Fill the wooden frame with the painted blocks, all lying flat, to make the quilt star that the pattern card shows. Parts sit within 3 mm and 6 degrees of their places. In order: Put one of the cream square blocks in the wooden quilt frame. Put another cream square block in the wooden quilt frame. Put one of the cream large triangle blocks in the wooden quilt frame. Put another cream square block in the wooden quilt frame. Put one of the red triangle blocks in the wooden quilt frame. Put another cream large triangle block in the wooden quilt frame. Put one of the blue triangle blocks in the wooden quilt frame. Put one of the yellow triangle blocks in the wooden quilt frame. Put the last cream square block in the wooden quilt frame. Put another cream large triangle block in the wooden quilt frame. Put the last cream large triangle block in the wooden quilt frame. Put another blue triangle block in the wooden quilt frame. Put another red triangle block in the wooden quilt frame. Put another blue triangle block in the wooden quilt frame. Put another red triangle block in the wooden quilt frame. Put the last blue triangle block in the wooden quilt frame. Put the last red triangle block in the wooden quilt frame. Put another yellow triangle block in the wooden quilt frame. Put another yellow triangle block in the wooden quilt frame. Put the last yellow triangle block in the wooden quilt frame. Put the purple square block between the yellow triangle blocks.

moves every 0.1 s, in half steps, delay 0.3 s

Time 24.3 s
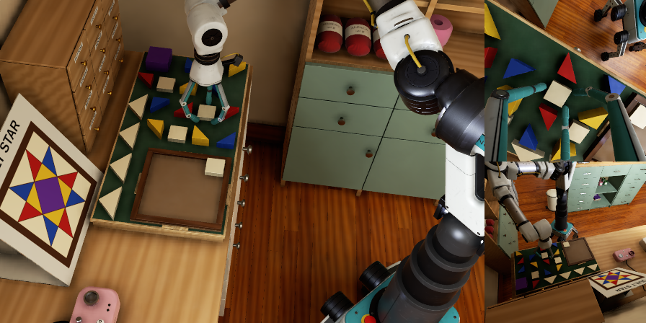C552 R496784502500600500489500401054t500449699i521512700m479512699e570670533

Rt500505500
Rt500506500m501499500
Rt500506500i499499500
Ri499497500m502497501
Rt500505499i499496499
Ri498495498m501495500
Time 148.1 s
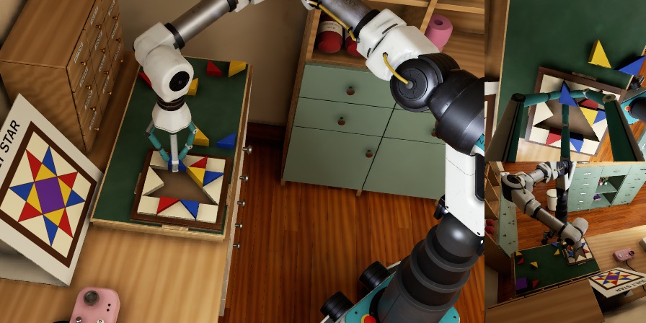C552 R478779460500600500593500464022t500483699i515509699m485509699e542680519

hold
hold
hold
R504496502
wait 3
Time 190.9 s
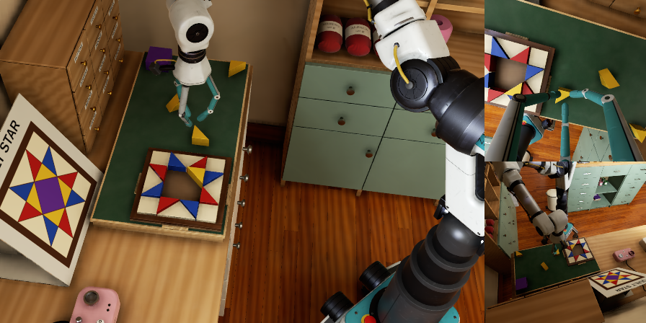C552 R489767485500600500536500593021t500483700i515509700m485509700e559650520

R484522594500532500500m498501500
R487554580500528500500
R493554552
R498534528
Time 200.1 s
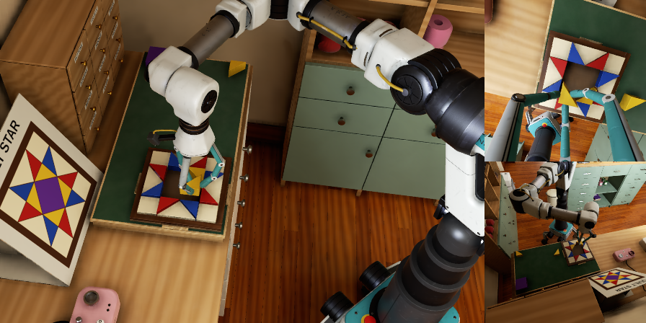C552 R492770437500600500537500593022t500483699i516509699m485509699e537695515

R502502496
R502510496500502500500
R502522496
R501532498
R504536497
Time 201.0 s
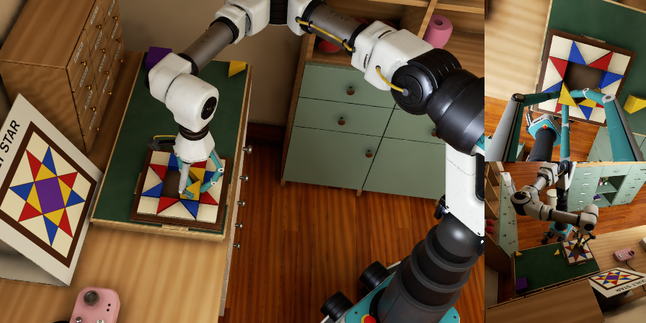C552 R492776437500600500537500593022t500483699i516509699m485509699e536699514

hold
hold
Rt500505499i492496498m508497498
Rt500502499i497499499m503499499
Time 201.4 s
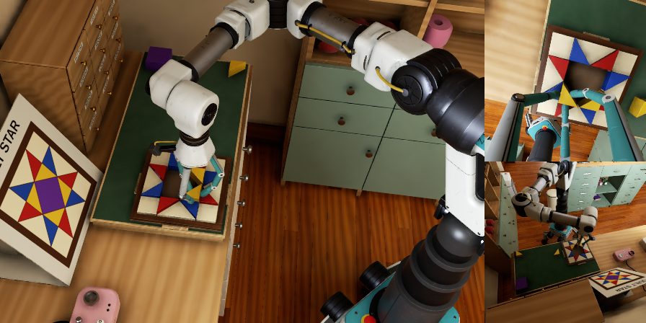C552 R492778436500600500537500593022t500483699i516509699m485509699e536700514

Rt500499500i501500500m499500500
Rt500498500i501500500m499501500
Rt500498500i501501500m498501500
Rt500498500i502501500m497501500
Rt500497500i502502500m497502500
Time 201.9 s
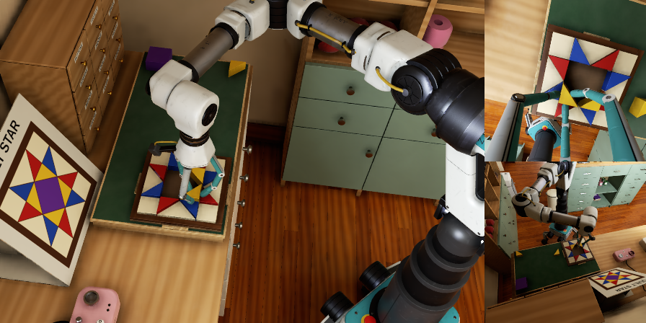C552 R492778436500600500537500593024t500482699i517509700m485509699e536700514

hold
Rm498501500
Rm499500500
R503496499
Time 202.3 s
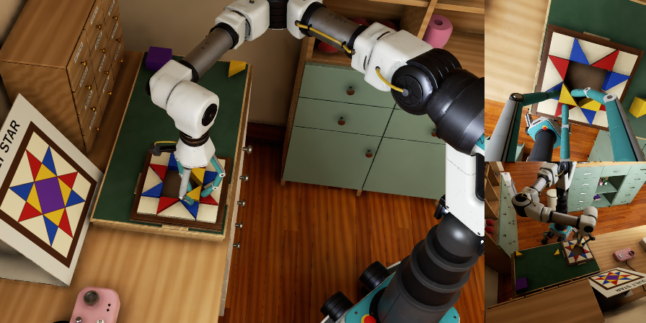C552 R492778436500600500537500593030t500479699i519511700m482511699e536700514

R503484499
R504472502
R508460517500504500500t500499500
R513456539500510500500e522338515
R518464570500518500500m499501501
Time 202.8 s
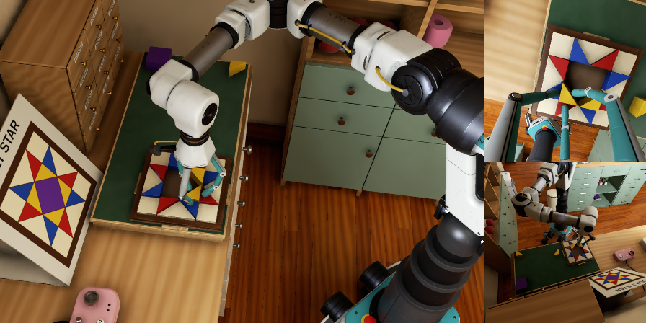C552 R492777436500600500537500593032t500478699i520511700m481511699e536700514

R521476601500528500500
R526488632500536500500
R530492651500542500500
R532494661500544500500
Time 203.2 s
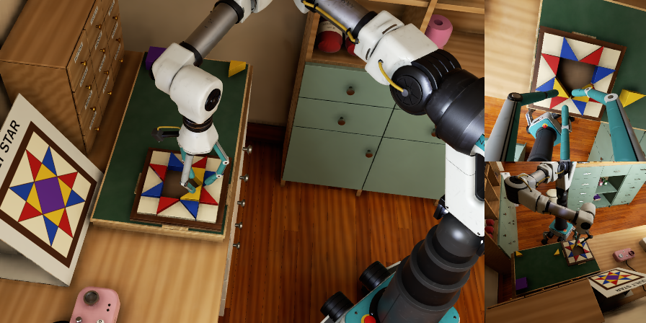C552 R494772445500600500544500590033t500477699i520511700m480512700e541672516

R535496665500544500500
R535498665500544500500
R537498666500544500500
R537498666500544500500
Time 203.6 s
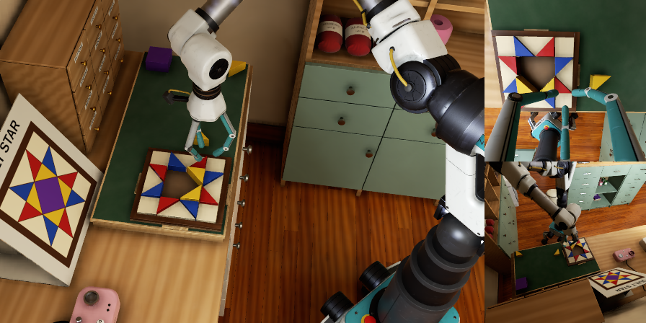C552 R499771469500600500563500578033t500477699i520511700m480512700e556652519

R537498666500542500500
R537498666500542500500
R536498663500542500500
R536498663502544501500
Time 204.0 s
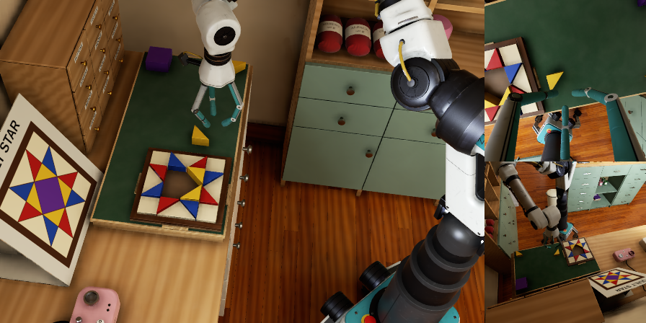C552 R504771495500600500579500561033t500477699i520511700m480512700e571644523

R536498663502544501500
R536498663502544501500
R536498663500542500500
R534508649500538500500
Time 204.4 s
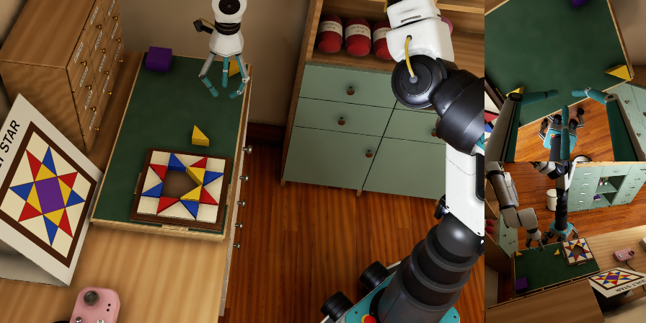C552 R508771517500600499590500544033t500477699i520511700m480512700e579643525

R529528622502532501500
R519534582502522501500
R510526545
hold
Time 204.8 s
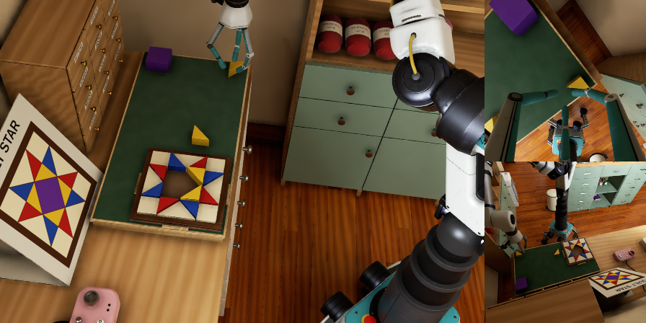C552 R513772542500600499597500523033t500477699i520511700m480512700e586646528

hold
hold
hold
R501500498
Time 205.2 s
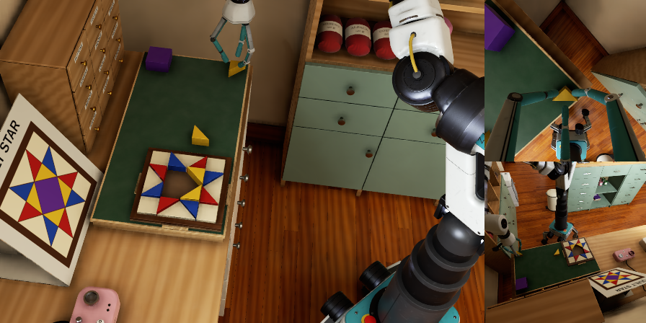C552 R515776550499600499599501515033t500477699i520511700m480512700e587650530

R502508496
R502518496
R500522496
R500520496
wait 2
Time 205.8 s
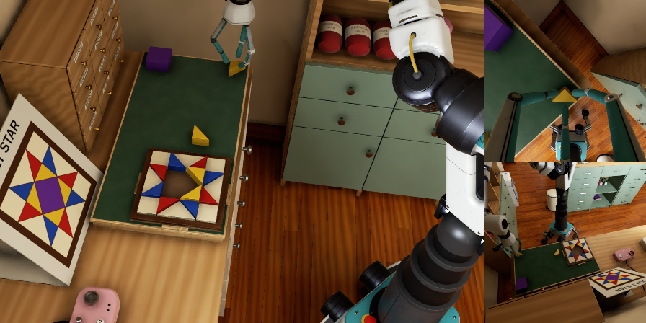C552 R515778550500600500599500515033t500477699i520511700m480512700e586650531

R503500499
hold
hold
hold
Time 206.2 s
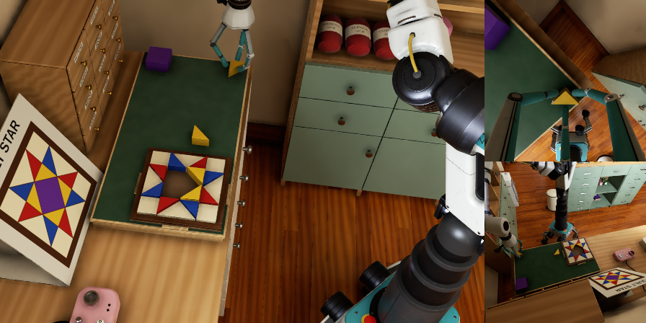C552 R515780550499600500599501515033t500477699i520511700m480512700e585651531

Rt500502500i497498500m503498500
Rt500504500i495497500m505497500
Rt500504500m505497500
Rt500504500
Rt500503499i495497498m505497498
Rt500507498i490494496m511494496
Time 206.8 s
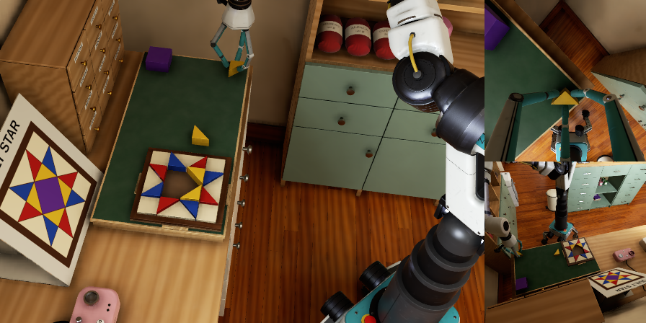C552 R515780550499600500599501515025t500481699i516509700m483509700e585652531

Ri489494496
hold
Rt500506498
Ri491496497
R501494498
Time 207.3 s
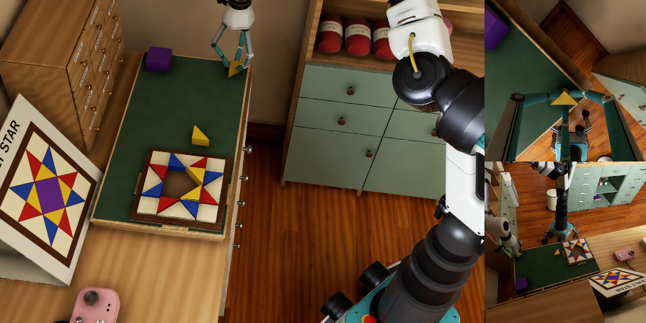C552 R515781550499600500599501515022t500482699i515508699m485509699e585652531

R501476498
R500456496
R497444483
R490444464
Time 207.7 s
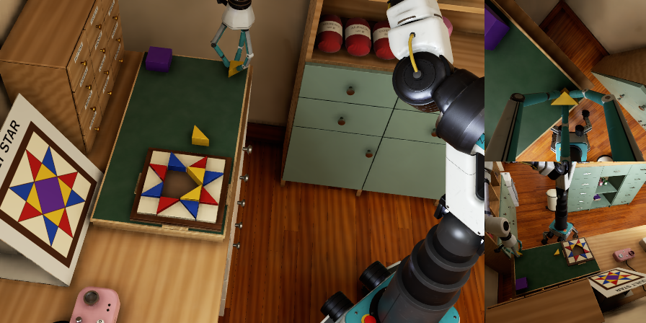C552 R515780550499600500599501515022t500482699i514508699m485509699e585652531

R478458434
R466472409
R458484387
R456488378
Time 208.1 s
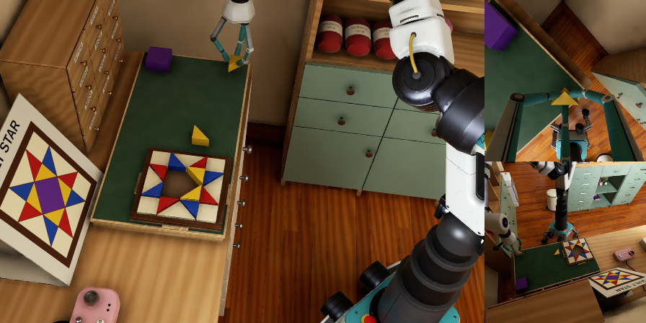C552 R514773547499600500599501515022t500482699i514508699m485509699e586646529

R455488375
R455488375
R455488375
R456490373498500499500
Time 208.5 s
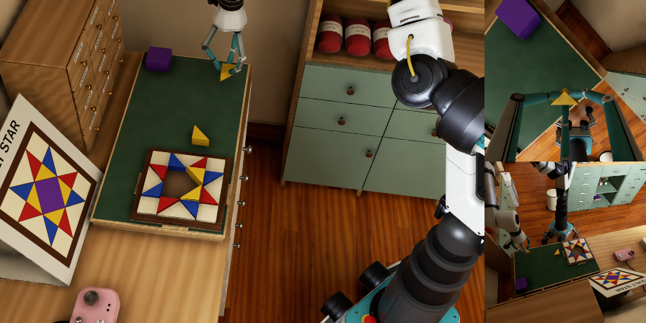C552 R507770530500600500599500515022t500482699i514508699m485509699e579642524

R456492373
R455494375
R455496375
R457498376
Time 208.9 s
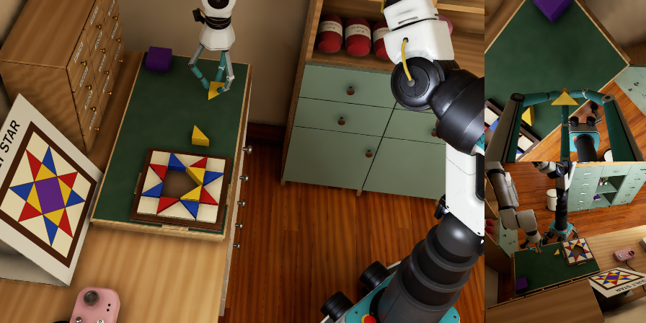C552 R500769511500600500599500515022t500482699i514508699m485509699e570640520

R457498376
R457498376
R455496375
R457496376
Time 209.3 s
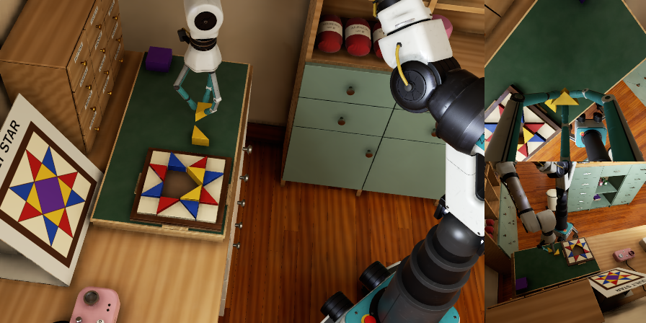C552 R492768492500600500599500515022t500482699i514508699m485509699e559641514

R455498375
R458500378i490497497m510494496
R465506395
R473510417
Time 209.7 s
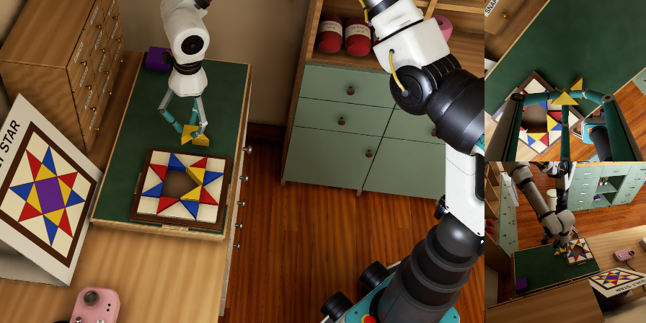C552 R486768475500600500599500515022t500482699i514508699m485509699e551643510

R485510447
hold
hold
hold
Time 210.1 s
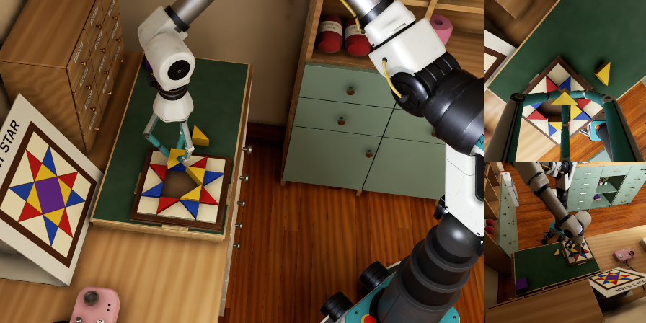C552 R479770456500600500599500515022t500482699i514509699m484509699e539647501

hold
hold
R502502501
R503508504500498500500
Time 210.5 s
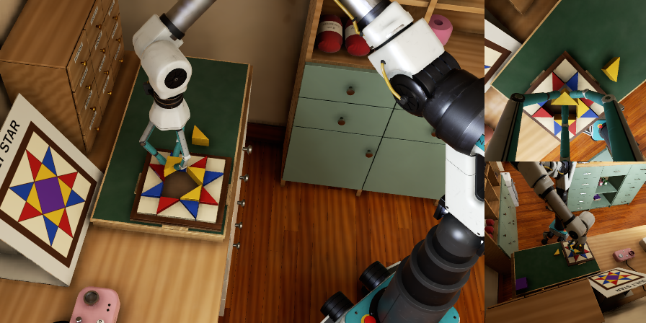C552 R478770454500600500599500515022t500482699i514509699m484509699e538648501

R501520503
R502530501i491495497m511495496
R502534501
R502532501
R501522503
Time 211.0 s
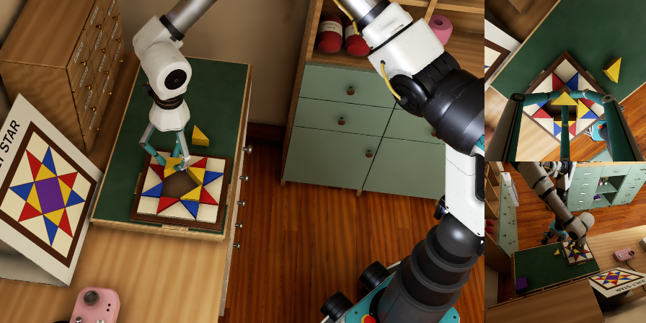C552 R478772454500600500599500516022t500482699i514509699m484509699e537649501

hold
R501502503
hold
hold
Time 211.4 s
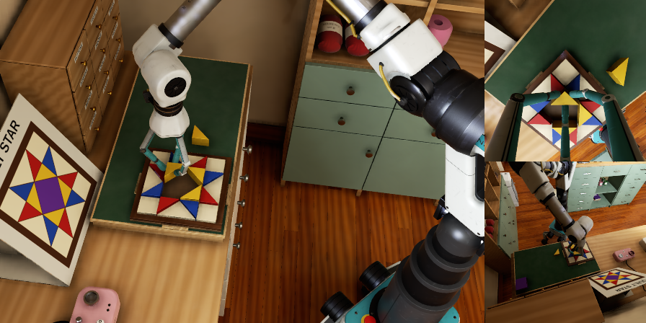C552 R478777455500600500599500516022t500482699i514508699m485509699e535652501

hold
Rt500503499i495498498m505497498
Rt500499500i500500501m500500501
Ri501500500m499500500
Rt500498500i501501500m499501500
Rt500498500i502501499m499501499
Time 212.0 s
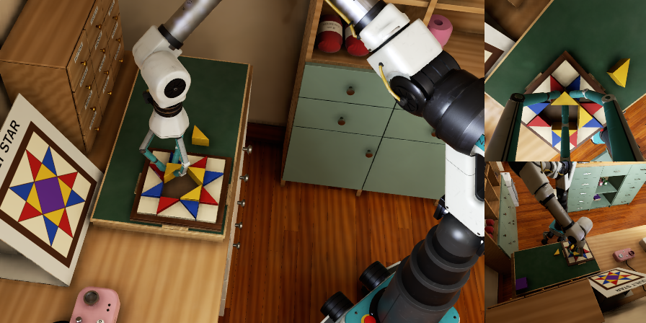C552 R478778455500600500599500516023t500482699i515508699m484509699e535652501

Rt500498500m498501500
Ri503502500m498501500
Rm498501500
R504492500t500499500
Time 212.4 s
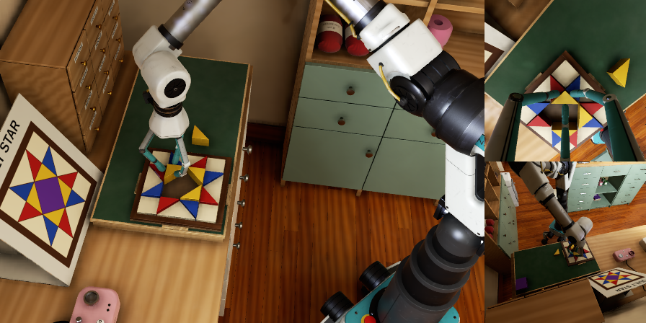C552 R478778455500600500599500516028t500479699i517510699m482510699e535652501

R504480500i501501500
R507468508502504501500
R514456522502512501500t500499500
R526458548500526500500
R542470580500542500500t500499501
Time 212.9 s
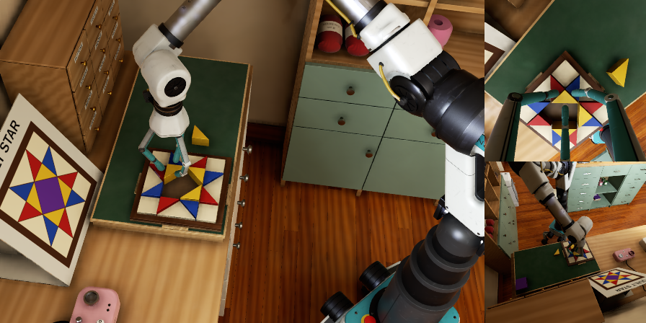C552 R478776455500600500599500516032t500478699i519511699m480511699e536651501

R557484604500556500500
R563494618500564500500
R560508612500562500500
R552528595500552500500
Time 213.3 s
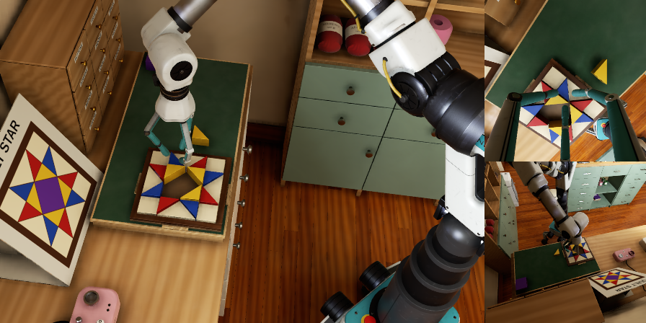C552 R483771465500600500600500497033t500477700i519511699m480511699e544645505

R536536568500538500500
R521526539
R511512519
hold
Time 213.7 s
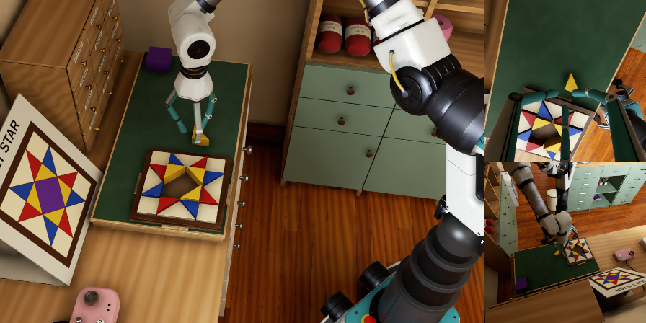C552 R490773480499600500595500470033t500477700i519511699m480511699e552641509

hold
hold
hold
R503508499
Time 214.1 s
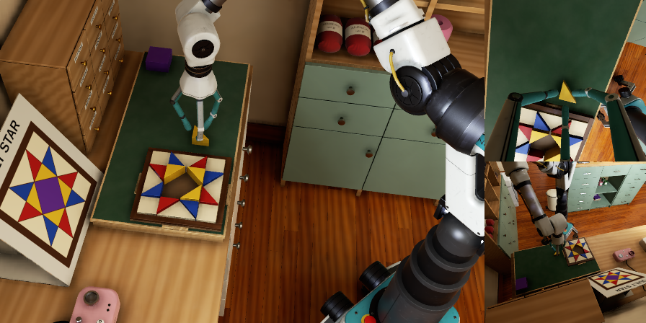C552 R492776483499600500593500464033t500477700i519511699m480511699e553641510

R501518498
R501522498
R501520498
hold
hold
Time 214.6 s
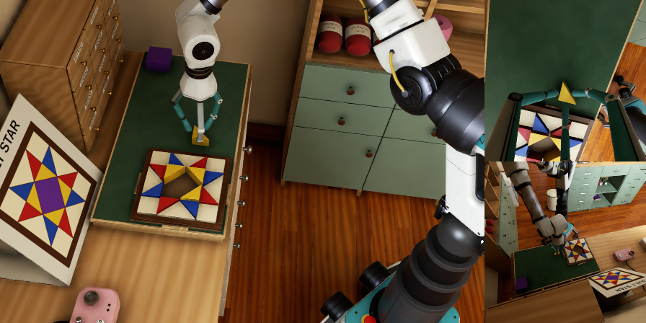C552 R492778483500600500593500464033t500477700i519511699m480511699e552642510

hold
hold
Rt500503500i499499501m502499501
Rt500506500i497498501m504498501
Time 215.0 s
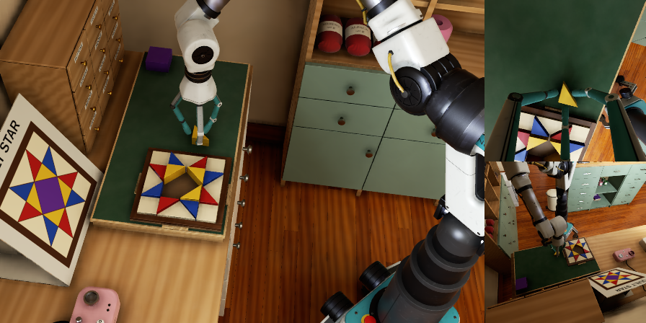C552 R492780483499600500593500464033t500477700i519511699m480511699e551643510

R503498499i496498500m504498500
Rt500502499m503498499
Rt500506498i492495497m508495497
Rt500509497i488493496m511493496
hold
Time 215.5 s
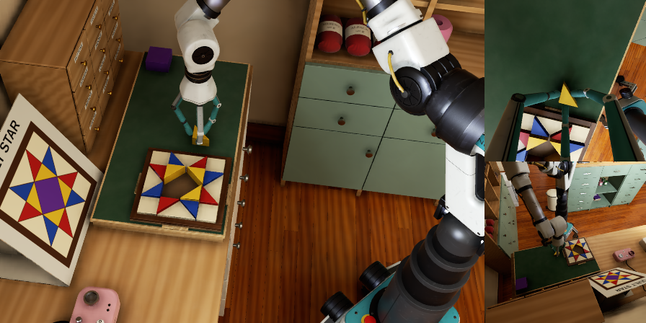C552 R492780483500600500593500464025t500482700i517510700m484510700e551643510

hold
R503494499m511495497
R503476499
R503454499
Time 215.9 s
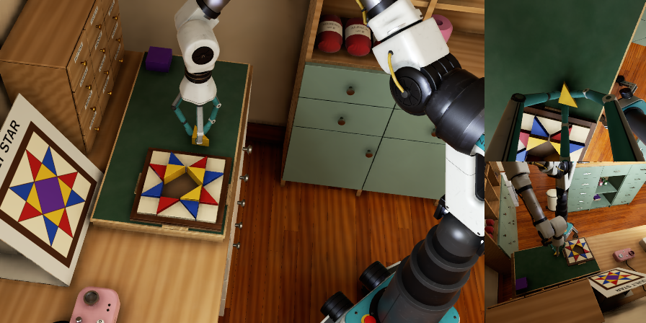C552 R492780483500600500593500464022t500483699i515509699m485508699e551644510

R500434487
R492426470
R482436440
R472454414e465490461
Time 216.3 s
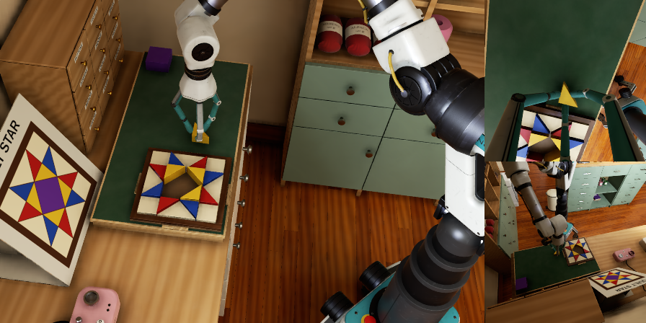C552 R492776483499600500593500464022t500483699i516509699m485508699e553641510

R466472393
R463486385
R462492383
R463496381
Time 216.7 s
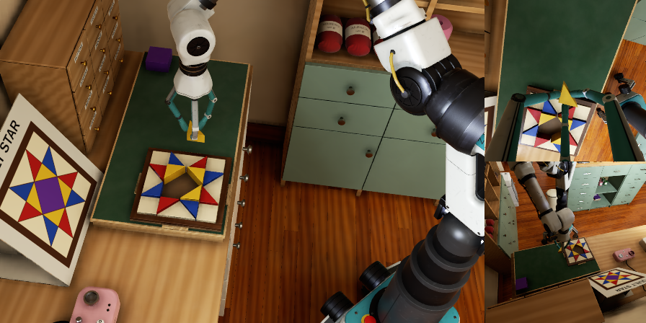C552 R488768474499600500593501464022t500483699i516509699m485508699e552637506

R463498381
R466500384
R472510400
R478522421
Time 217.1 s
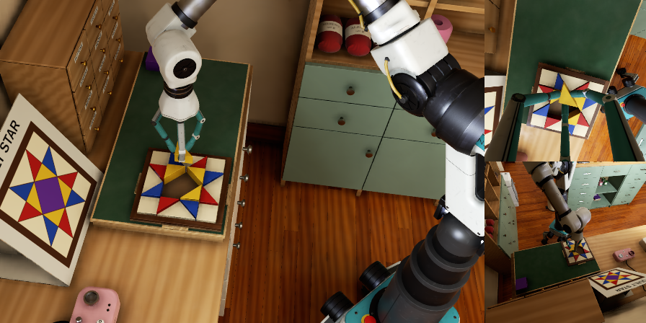C552 R482767456500600500593500464022t500483699i516509699m485508699e542637497

R488522450
hold
hold
Rm511496496
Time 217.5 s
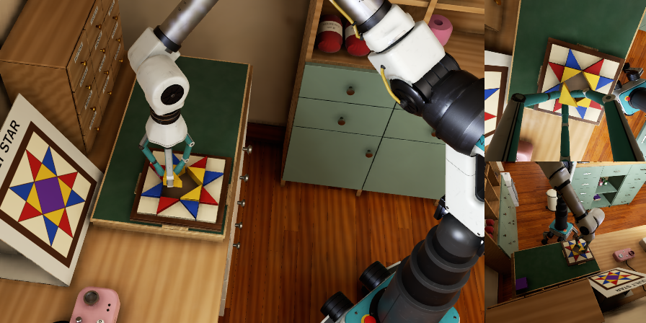C552 R477770440500600501593500464022t500483699i516509699m485508699e532640484

hold
hold
R503502499500502500500
R501508498
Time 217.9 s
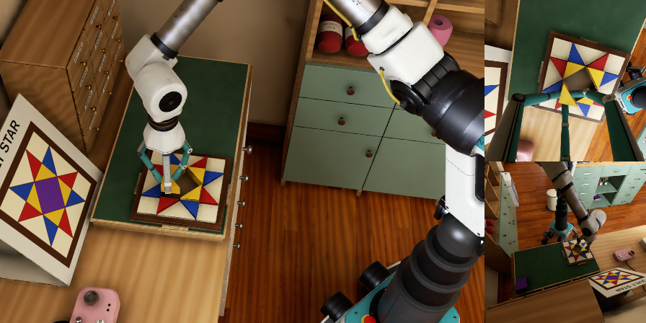C552 R476770439500600500593500464022t500483699i516509699m485508699e531640484

R501520498
R501530498500502500500
R503536499
R501532498
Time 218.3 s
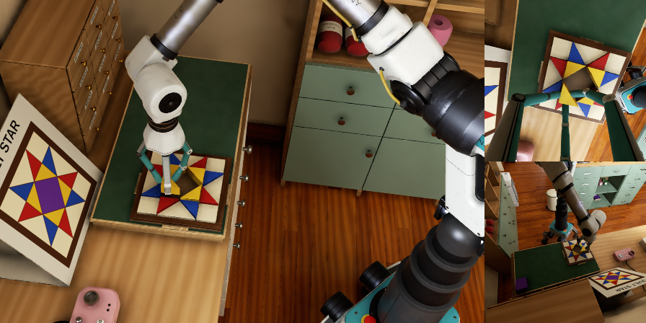C552 R476771439500600500593500463022t500483699i516509699m486509699e531641483

R501522498
R499510497
hold
hold
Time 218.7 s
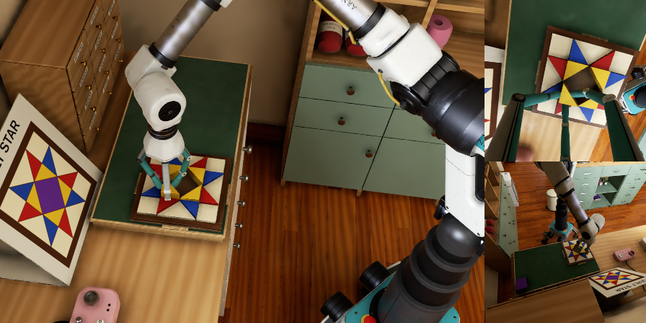C552 R476777439500600500593500462022t500483699i516509699m486509699e528643482

hold
hold
R503498499t500504499i494497498m505498498
Rt500499500i500500501m500500501
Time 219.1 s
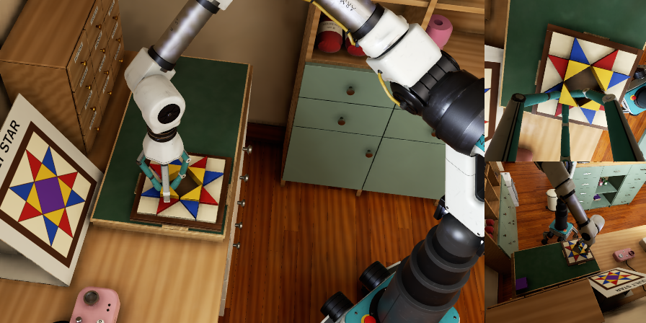C552 R476778438500600500593500462022t500483699i516509699m486509699e528644482

Ri501500500m499500500
Rt500498500i501501500m499501500
Rt500498500i501501499m498501500
Rt500497500i502501500m497502500
Ri502501500
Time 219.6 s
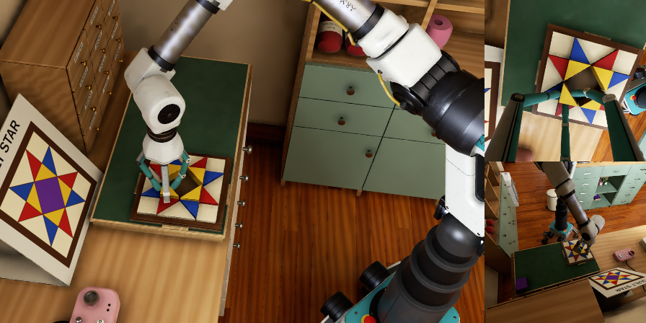C552 R476778438500600500593500462025t500482699i518510700m485509700e527645482

Rm497502500
Rm498501500
Rm498501500
R503490499m499500500
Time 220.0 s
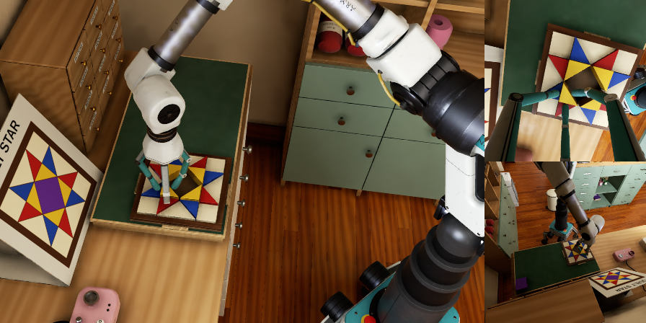C552 R476778438500600500593500462030t500479699i520511700m482511699e527645482

R503478499m501500500
R502466510m501500500
R502456528500498500500t500499500m499500500
R501460563500496500500m499500500
R495472604500492500500
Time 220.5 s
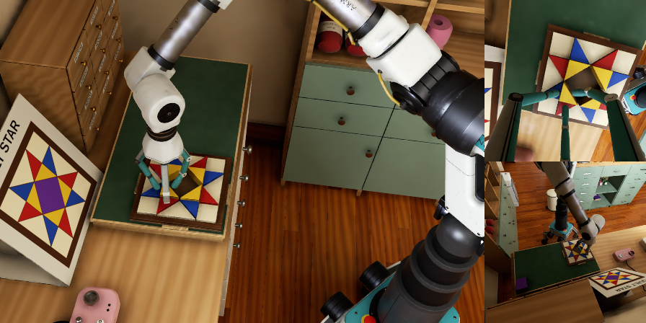C552 R475776438500600500593500462031t500479699i520511700m481511699e528643482

R493484636500490500500t500499501
R493494656500490500500
R495498661501488498500t500499500
R494498663503488499500
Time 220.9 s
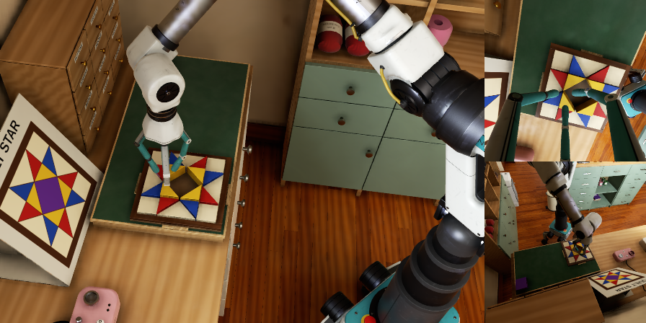C552 R475771449499600500594500465032t500478699i520511700m480511699e533642489

R494498663503488499500
R494498663502488501500
R493498665502488501500
R493498665502490501500
